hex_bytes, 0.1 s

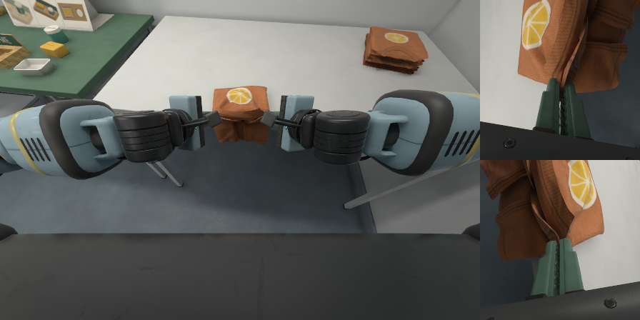R 82 316 314, -34 56 76, 1 -80 60, 2. L -80 321 317, 33 57 75, -1 80 -60, 4. Base. Head 0 60. Camera 1167, 0 87 50, 100 0 0

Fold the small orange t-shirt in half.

7FB89880D8237FF80EFA47FD75C8057D47FE7F5F8C800800800800800
